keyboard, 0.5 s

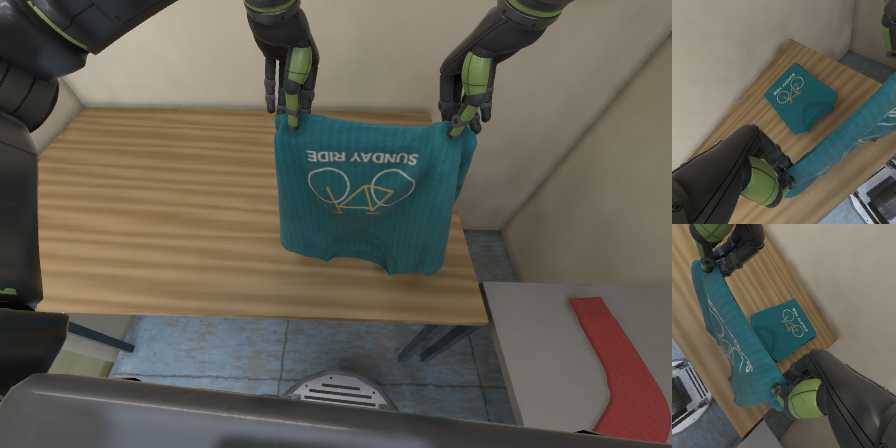R 173 237 326, 12 92 -36, -28 38 88, 0, tips 26 50 120, 18 63 126, 5 51 124, -12 50 122, -27 52 109. L -55 245 364, -9 92 -38, -18 -39 -90, 2, tips 13 -32 123, 21 -48 125, 3 -49 126, -13 -48 122, -28 -49 110. Base. Head 6 54. Camera 627, 0 82 58, 100 0 0

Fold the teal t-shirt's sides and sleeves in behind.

R> d1 f2 s3 k2 q2 L> d1 f3 s4 k2 x1
